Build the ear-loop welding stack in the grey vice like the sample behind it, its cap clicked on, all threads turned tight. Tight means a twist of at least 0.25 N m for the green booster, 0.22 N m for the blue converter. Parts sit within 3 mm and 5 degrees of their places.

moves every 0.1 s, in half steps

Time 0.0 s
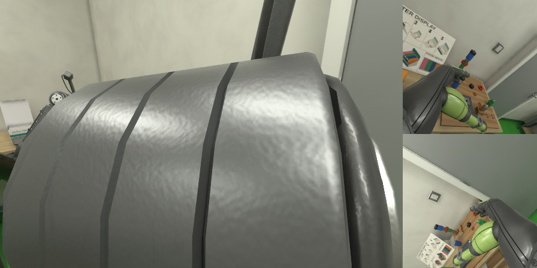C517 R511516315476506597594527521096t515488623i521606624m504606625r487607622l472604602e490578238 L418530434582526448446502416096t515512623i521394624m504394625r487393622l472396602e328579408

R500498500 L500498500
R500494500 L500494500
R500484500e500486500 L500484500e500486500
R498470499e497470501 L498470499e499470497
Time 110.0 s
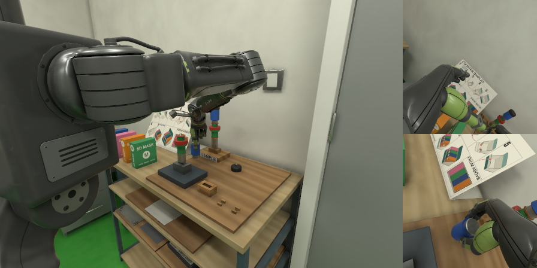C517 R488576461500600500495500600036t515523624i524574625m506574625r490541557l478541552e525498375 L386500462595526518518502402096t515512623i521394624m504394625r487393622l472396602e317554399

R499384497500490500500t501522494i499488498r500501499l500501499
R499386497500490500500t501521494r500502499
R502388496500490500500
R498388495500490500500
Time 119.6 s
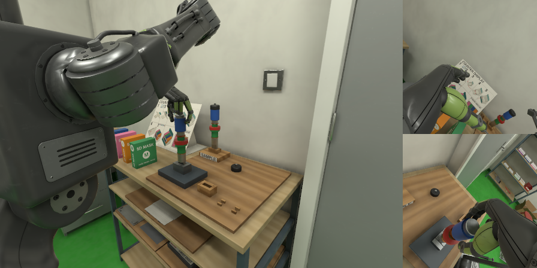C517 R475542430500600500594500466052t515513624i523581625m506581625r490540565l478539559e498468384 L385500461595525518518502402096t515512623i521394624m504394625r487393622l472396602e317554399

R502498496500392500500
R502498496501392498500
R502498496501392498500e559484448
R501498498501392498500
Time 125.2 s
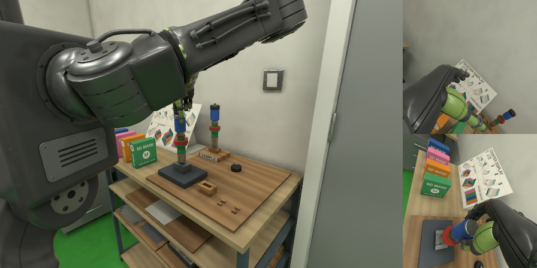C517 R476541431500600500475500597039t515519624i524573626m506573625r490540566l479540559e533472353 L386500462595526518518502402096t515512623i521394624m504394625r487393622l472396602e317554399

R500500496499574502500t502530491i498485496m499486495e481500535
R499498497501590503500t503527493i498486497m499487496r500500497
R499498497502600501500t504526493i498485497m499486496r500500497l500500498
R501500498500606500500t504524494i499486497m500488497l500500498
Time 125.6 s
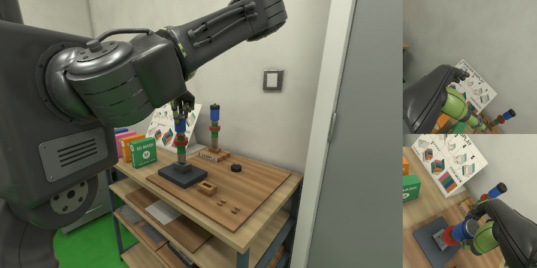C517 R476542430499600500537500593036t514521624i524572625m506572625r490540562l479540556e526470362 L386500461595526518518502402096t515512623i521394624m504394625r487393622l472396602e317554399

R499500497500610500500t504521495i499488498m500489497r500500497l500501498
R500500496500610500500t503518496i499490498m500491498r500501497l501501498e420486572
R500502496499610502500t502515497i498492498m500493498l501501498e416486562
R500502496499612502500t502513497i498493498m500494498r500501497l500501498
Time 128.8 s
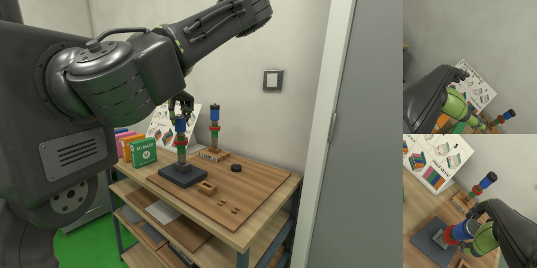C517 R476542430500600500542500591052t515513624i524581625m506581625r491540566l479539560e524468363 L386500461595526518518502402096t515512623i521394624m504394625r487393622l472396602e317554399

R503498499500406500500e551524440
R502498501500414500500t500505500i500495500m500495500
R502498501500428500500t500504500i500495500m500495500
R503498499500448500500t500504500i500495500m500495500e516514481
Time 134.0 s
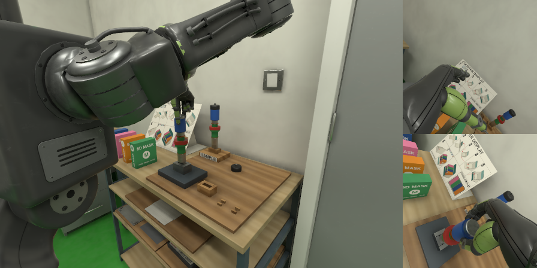C517 R476542430500600500519500598036t515522624i524572625m506572625r491540563l479539557e528469359 L385500461595526518518502402096t515512623i521394624m504394625r487393622l472396602e317554399

R501500498500606500500t503526493i498486497m500486496r500500497l501501498
R499500497499610502500t503523494i499487497m500488497l501501498e419478574
R500500496499612502500t502519496i499490498m500490498r500500497l501501498
R500500496500612500500t502515497i499492499m500492498l500500498
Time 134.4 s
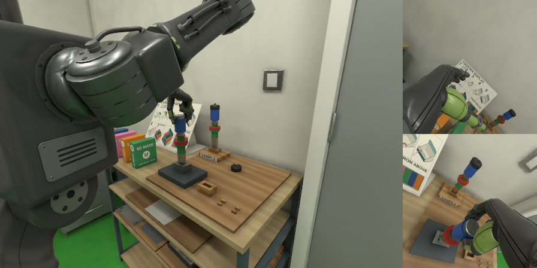C517 R476542430499600500578500563036t515521624i524572625m506572625r491540561l479540555e512465373 L385500462595526518518502402096t515512623i521394624m504394625r487393622l472396602e317554399

R500502496500610500500t502512498i499493499m500493498r499500497l500500498
R500502496499610502500t502510498i499494499m500494498r499501498l500500498e435514551
R499500497499610502500t502509499i499495499m500495499e440512542
R501500498499610502500t502510498r500501499l500501498
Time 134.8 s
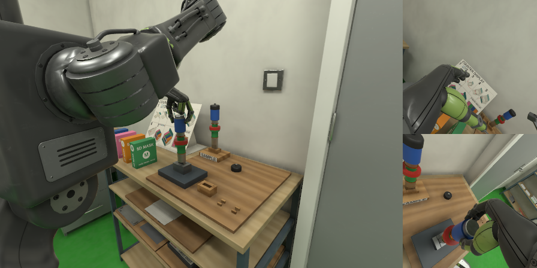C517 R476542430500600500597500475037t515520624i524572625m506572625r490541558l479541552e498467384 L385500462595526518518502402096t515512623i521394624m504394625r487393622l472396602e317554399

R501500498499610502500t502513498i499494499m500493499r500501499
R501500498499610502500t502514497i499493498m500493498r500501499
R503500499502606501500t502511498i499494499m500494498e491532518
R503500499502586501500t500504500i500498500m500498500
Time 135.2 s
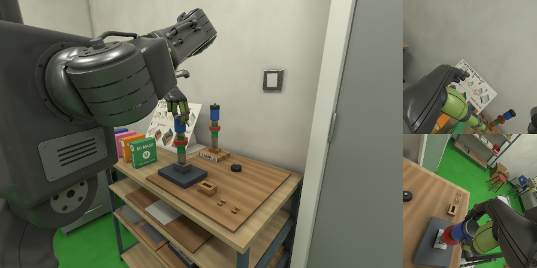C517 R476542431501600500548499412037t515520624i524572625m506572625r490542556l478541551e495475389 L385500462595526518518502402096t515512623i521394624m504394625r487393622l472396602e317554399

R501500498502562501500t500499500i500501500m500501500r500499501l500500501
R501500498502534501500t500497500i500503500m500504500
Rt500495500i500505500m500505500
Rt500493500i499508500m500508500r500500503l501498503
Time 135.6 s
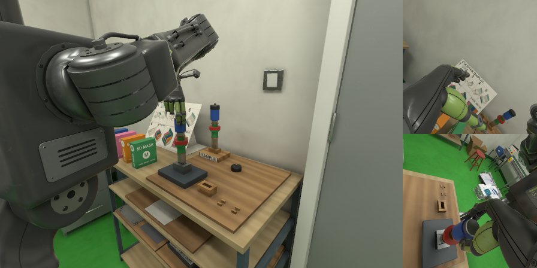C517 R475542431500600500520500402043t515517624i525575625m506576625r490541557l478541552e496477389 L386500461595526518518502402096t515512623i521394624m504394625r487393622l472396602e317554399

Rt500496500m500505500r500500504l500499503
Ri499503500l500499504
R502498496500488500500r500501504
R502498496500466500500r500500504
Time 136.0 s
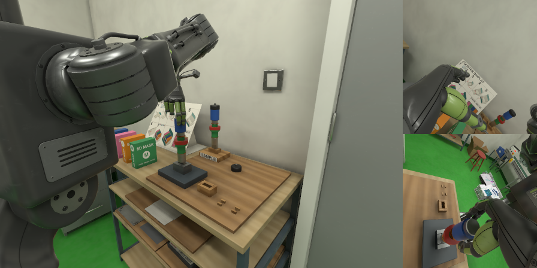C517 R475542431500600500521500402053t515513624i524581625m506581625r490541561l478540555e496477389 L385500462595526518518502402096t515512623i521394624m504394625r487393622l472396602e317554399

R500498496500438500500r500500503l500500502
R500496496500412500500r500500502
R500496496500396500500r500500502e499464484
R500498496501392498500l501500501
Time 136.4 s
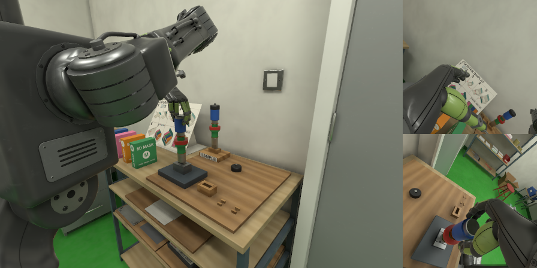C517 R475542431500600500575500434053t515513624i523581625m506581625r490541565l478540558e495471387 L385500462595526518518502402096t515512623i521394624m504394625r487393622l472396602e317554399

R501498494501390498500l501499502
R501498494498392499500l501500501
R502498496498392499500l500500501
R501498498500392500500e551478454
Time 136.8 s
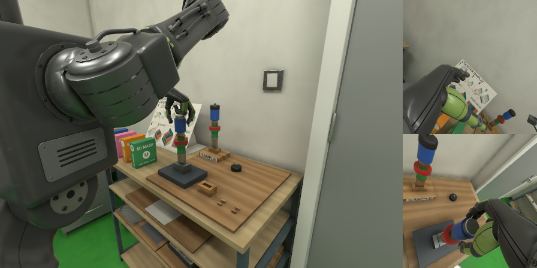C517 R476542430500600500599500510053t515513624i523581625m506581625r490541566l479539559e503465380 L385500461595526518518502402096t515512623i521394624m504394625r487393622l472396602e317554399

R501498498501392498500
R502498496501392498500
R504498497500390500500
R503496499500392500500e580522428
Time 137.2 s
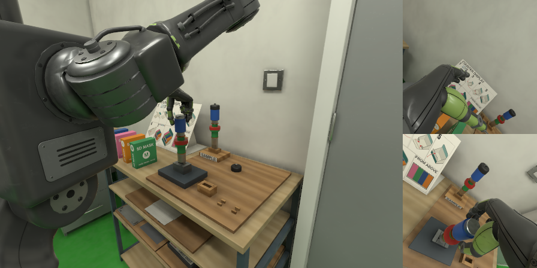C517 R475542430500600500560500580053t515513624i523581625m506581625r490541566l478540559e519465367 L385500461595526518518502402096t515512623i521394624m504394625r487393622l472396602e317554399

R503496499500398500500t500505500i500495500m500495500
R503496499501404498500e551522440
R503498499500414500500t500505500i500495500m500495500
R503498499500428500500t500504500i500495500m500495500e527518468
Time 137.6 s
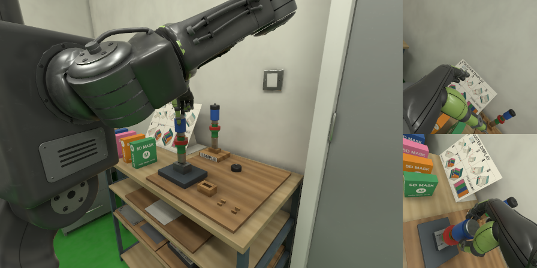C517 R475542430500600499491501600043t515517624i523576626m506576625r490541566l478540559e530470355 L386500461595526518518502402096t515512623i521394624m504394625r487393622l472396602e317554399

R503498499500446500500t500504500i500495500m500495500
R503498499502490501500t500504500
R501500498502534501500t500507499i500497499m500497499r500500499
R500500496500566500500t502521495i499491498m500491497r500500497l501500498e485498526
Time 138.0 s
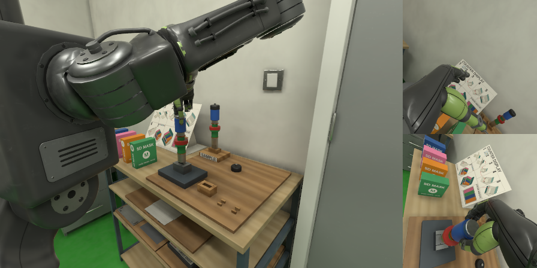C517 R476542431500600500481500598039t514519625i524573626m506573626r490541566l478540559e531470353 L386500462595526518518502402096t515512623i521394624m504394625r487393622l472396602e317554399

R500498496499584502500t504532490i498485496m500486494
R501500498501596503500t503528492i498486497m500487495r500500497l501500497
R501500498502604501500t503526493i498485497m499486496r500500497
R499500497500608500500t503523494i499486497m499487496l500500498
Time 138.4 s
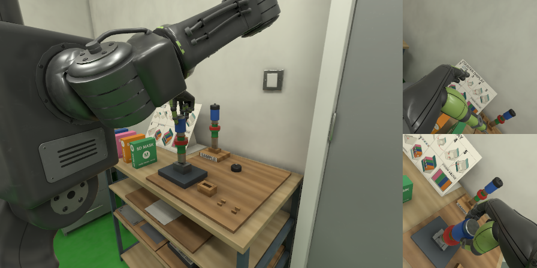C517 R476542430499600500539500592036t515522624i524572625m507573625r490541563l479540557e523468364 L386500461595526518518502402096t515512623i521394624m504394625r487393622l472396602e317554399

R499500497500610500500t503521495i499488498m500489497r500500497l500500498
R500500496499610502500t503518496i499490498m500491498r500500497l500500498
R500500496499610502500t502515497i498492498m500492498l500501498
R500502496499612502500t502512498i498493499m500493499r500501497l500501498e429506554
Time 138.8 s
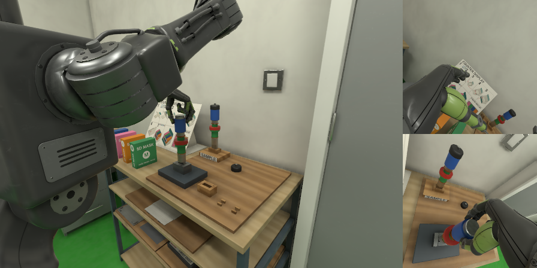C517 R476542430500600500597500524036t515521624i524572625m506572625r491540559l479540554e507467378 L385500462595526518518502402096t515512623i521394624m504394625r487393622l472396602e317554399

R499500497499610502500t502510498i499494499m500494499l500501498
R501500498499610502500m500495499l500501498e450520538
R501500498499610502500r499501498
R501500498502608501500l500501499
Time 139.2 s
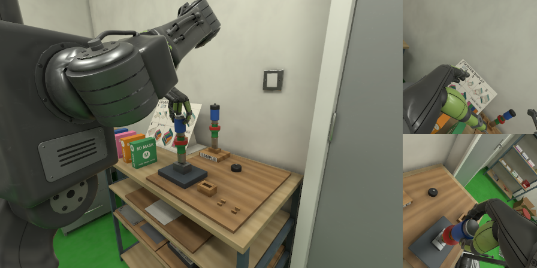C517 R476542431500600500588500453037t515520624i524572626m506573626r491541557l478541552e496471387 L385500462595526518518502402096t515512623i521394624m504394625r487393622l472396602e317554399

R503500499502608501500t501512498m500494498
R503500499502594501500t501506499i499497499m500497499
R503500499502572501500t500499500i500501500m500501500r501500501l500499500
R501500498500544500500t500497500i500503500m500503500
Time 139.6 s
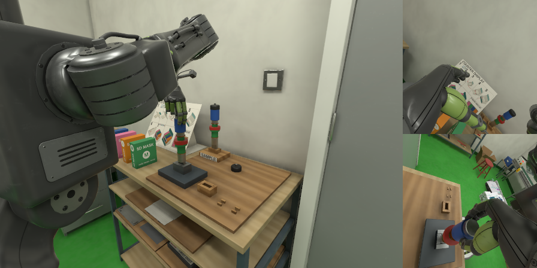C517 R475542431501600500528500404038t515520624i524573625m506573625r490542556l478542551e496477389 L386500462595526518518502402096t515512623i521394624m504394625r487393622l472396602e317554399

R501500498499520502500t500496500i500504500m500504500
Rt500493500i500508500m500508500r500499502l501499502
Rt500495500i500506500m500506500l501499505
Rt500497500i500503500m500503500r499499506
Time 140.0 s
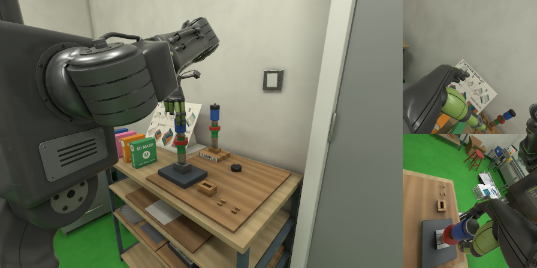C517 R475542431500600499520499402052t515513624i524580626m506580625r491541558l479540553e496478390 L385500462595526518518502402096t515512623i521394624m504394625r487393622l472396602e317554399

R502498496503492499500l500499503
R502498496503472499500l500500502
R502496496500446500500r500500502l500500502e487482498
R500498496500418500500r500500502
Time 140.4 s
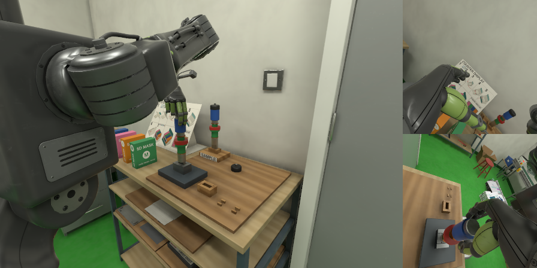C517 R476542431500600500534500406053t515513624i524581625m506581625r490541563l478540557e496476389 L386500462595526518518502402096t515512623i521394624m504394625r487393622l472396602e317554399

R500498496500400500500r500500502l500500502
R500498496500392500500r500500502
R501498494501392498500
R501498494501392498500e527466468
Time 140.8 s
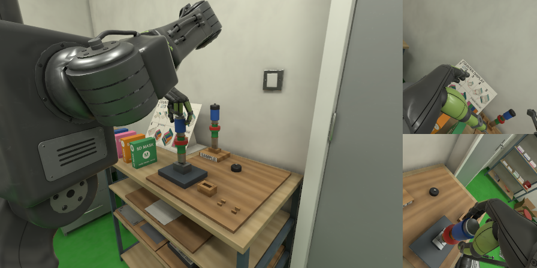C517 R475542431500600500589500455053t515513624i524581625m506581625r490540565l478540559e499470385 L385500461595525518518502402096t515512623i521394624m504394625r487393622l472396602e317554399

R502498496501392498500l501499501
R502498496498390499500
R502498496498390499500
R501496498501392498500e567496441
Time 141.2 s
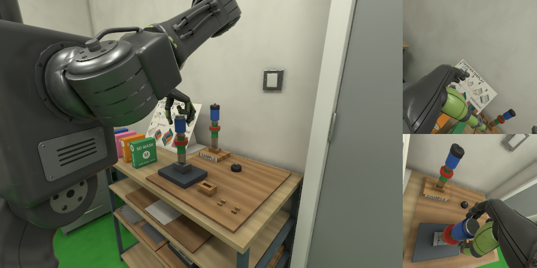C517 R476543430500600499590500544053t515513624i524581625m506581625r490540566l479539560e510465375 L385500461595526518518502402096t515512623i521394624m504394625r487393622l472396602e317554399

R501496498501392498500
R503496499500392500500
R503498499500394500500t500505500i500495500m500495500e574526430
R504498497500402500500
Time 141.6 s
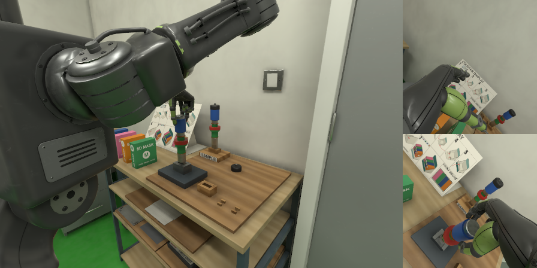C517 R475542430500600500530500596051t515513624i524580626m506580625r490540566l479539560e526468361 L386500461595526518518502402096t515512623i521394624m504394625r487393622l472396602e317554399

R503498499500410500500t500505500i500495500m500495500e541518449
R503500499500424500500t500504500i500495500m500495500
R503498499500438500500t500504500i500495500m500495500
R501498498502476501500t500504500
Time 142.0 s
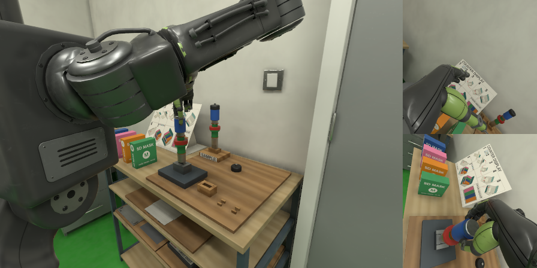C517 R475542430500600500472501596040t515519624i524574626m506573626r490540566l479539560e533473353 L385500461595526518518502402096t515512623i521394624m504394625r487393622l472396602e317554399

R501498498502522501500t500502500i499498500m500499500
R501498498500560500500t501516496i499492498m500493497r500500498l500501498e484492523
R499500497500580500500t503528492i498486496m500487495r500500497l501500497e478500540
R499500497499592502500
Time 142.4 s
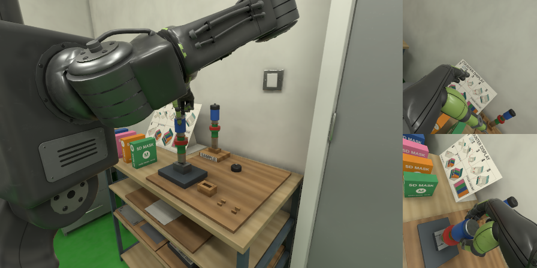C517 R476542430500600500507500600036t514521624i524572625m506572625r490540564l479539558e530472357 L385500461595526518518502402096t515512623i521394624m504394625r487393622l472396602e317554399

R501498498501602503500t503526493i498486497m499487496r500500497l501500497
R501500498500610500500t503523494i498487497r500500497
R499500497500610500500t503521495i498489498m499489497l500500498e418480576
R498500495500610500500t503518496i499490498m500491497r500500497l500500498
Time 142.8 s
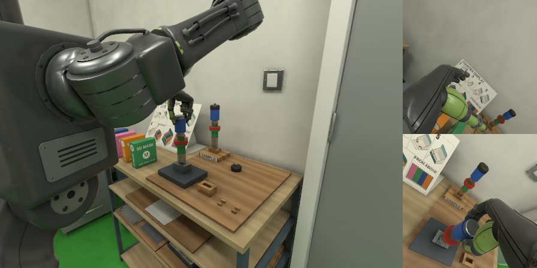C517 R476542431499600500576500566036t514521624i524572625m505572625r490540561l479539555e516468371 L385500462595526518518502402096t515512623i521394624m504394625r487393622l472396602e317554399

R500500496500610500500t503517497i499491498m500492498l500500498
R500500496497610501500t503515497r500501497l500501498e426502555
R502500496497612501500t502514497i499492498m500493498l500501498
R501500498499612502500i499493499r500501498
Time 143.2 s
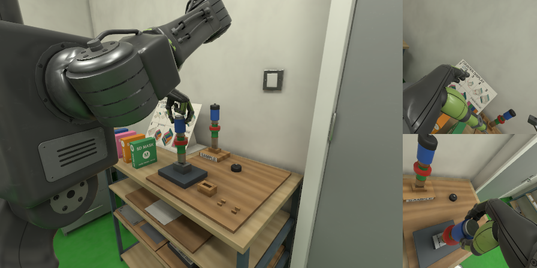C517 R476542430500600500599500489037t515520624i524572625m506572625r490541558l479540553e502469383 L385500462595526518518502402096t515512623i521394624m504394625r487393622l472396602e317554399

R501500498499610502500t502514498l500501499e463530535
R501500498500610500500t502516497i499492499m500492498r499501499l500501499
R501500498502608501500i499491498
R501500498502600501500t501510498i499495499m500495499r500501499
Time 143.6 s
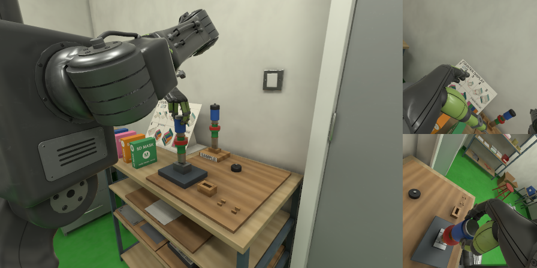C517 R475542431500600500559500419037t515520624i524572625m506572625r490542557l478541551e496475389 L385500462595526518518502402096t515512623i521394624m504394625r487393622l472396602e317554399

R503500499499580502500t500502500i500499500m500499500r501500500
R501500498499554502500t500498500i500502500m500502500l500499501
R501500498502526501500t500496500i500504500m500504500r500499501
Rt501493500i500508500m500507500r500499502
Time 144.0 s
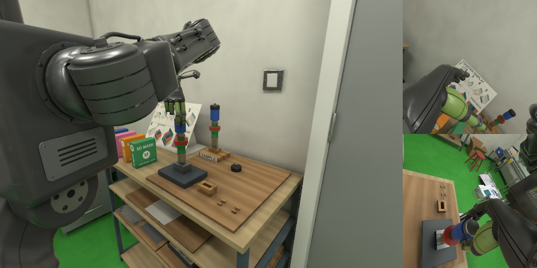C517 R475542431500600499520499402041t514518624i525574626m506574625r491541557l478540552e497479390 L386500461595526518518502402096t515512623i521394624m504394625r487393622l472396602e317554399

Ri499508500m500508500r500498503l500500503
Rt501497500i499504500m500504500r500499506l501499503
R502496496500498500500
R502496496500482500500r499500503l501498503
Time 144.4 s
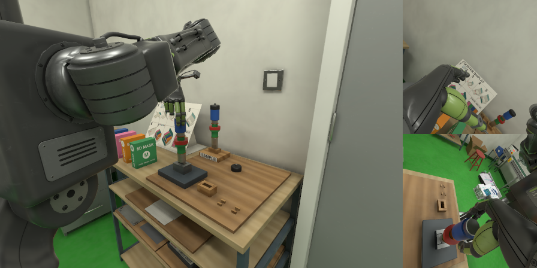C517 R475542431500600500521500402053t515513624i524581626m506581625r491540562l479539555e497479390 L385500462595526518518502402096t515512623i521394624m504394625r487393622l472396602e317554399

R502498496500460500500r499500502
R500498496500434500500r500500502l500500502e488480497
R500498496501410498500r500500502l500500502
R500498496501398498500
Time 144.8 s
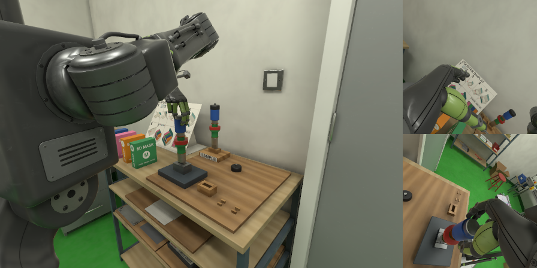C517 R475542431500600500563500422052t515513624i524581626m506581625r490540565l479539558e496475389 L385500462595526518518502402096t515512623i521394624m504394625r487393622l472396602e317554399

R500498496500398500500r500501501
R503498495500398500500l500501501e522468473
R503498495500398500500
R502498496500398500500
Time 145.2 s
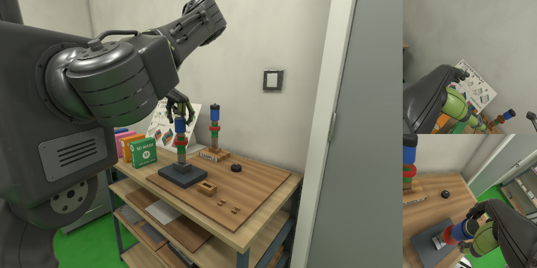C517 R476543430500600500599500489052t515513624i523581626m506580625r490541566l479539559e502469383 L385500461595526518518502402096t515512623i521394624m504394625r487393622l472396602e317554399

R499498497500398500500
R501498498501398498500
R502496496501398498500e563494444
R502496496500396500500
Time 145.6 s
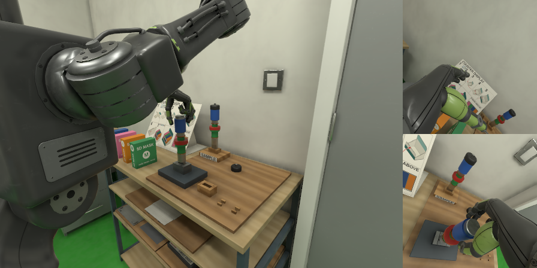C517 R476543430500600500579500562052t515513624i523581626m506580625r490541566l479539559e514466372 L385500461595526518518502402096t515512623i521394624m504394625r487393622l472396602e317554399

R503498499500398500500t500504500i500497500m500496500
R503498499501398498500t500505500i500495500m500495500
R503498499501400498500i500495500m500495500e558528435
R503496499500416500500t500504500i500495500m500495500
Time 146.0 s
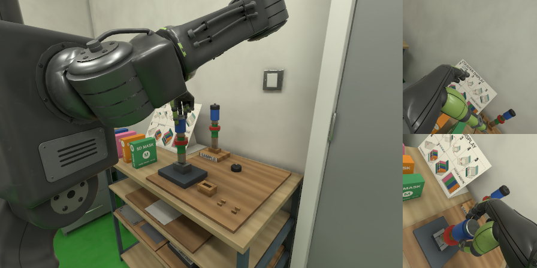C517 R475542430500600500513500599044t515517624i523577626m506576625r490541566l479539559e529471358 L386500461595526518518502402096t515512623i521394624m504394625r487393622l472396602e317554399

R503496499500438500500t500504500i500495500m500495500
R503498499500478500500i500495500m500495500
R501500498499518502500t499500500i500499500m500499500
R499500497499552502500t500512498i500494499m500495498r500500499l500500499
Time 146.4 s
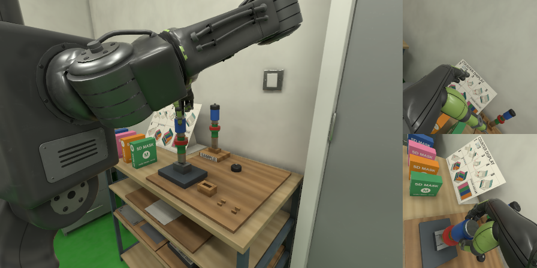C517 R476542431500600500493500600040t515518625i524573626m506573626r490541566l479539559e532473355 L386500461595526518518502402096t515512623i521394624m504394625r487393622l472396602e317554399

R500500496500572500500t502527493i499488497m500488495r500500497l500500497e464474542
R500500496502582501500t505538487i498481495m500481493l501500497
R501500498502584501500r500500497
R501498498500570500500t505537487i497480495m499479493r500500497l501501498e447480550
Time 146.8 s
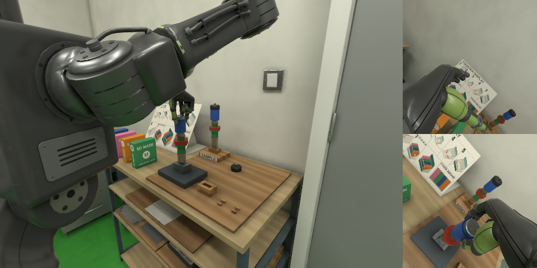C517 R476542430500600500549500587035t514522624i525572625m506573625r490541563l479539556e523469365 L385500462595526518518502402096t515512623i521394624m504394625r487393622l472396602e317554399

R500498496500552500500t506536487l501501498
R502500496500532500500t508536487r500500497l500500498
Rt508534488i497482495m500481493r500500497l500500498
Rt508531490i498484496m500483494l500500498
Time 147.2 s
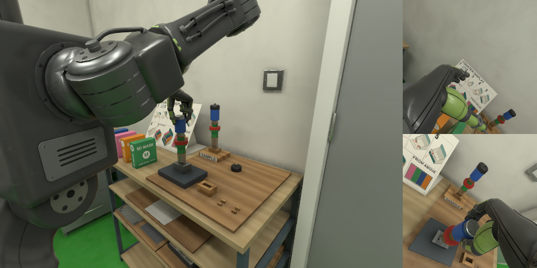C517 R476542431500600500569500572035t513521624i524571626m505572625r490540560l479540554e517466370 L385500462595526518518502402096t515512623i521394624m504394625r487393622l472396602e317554399

Rt507529491i498485496m500484494r500501497l500501498
R502500496500502500500t506528492m500485495l500501498
R500500496500518500500t506527492i498486496
R499500497500538500500m500486495r499501499l500501499
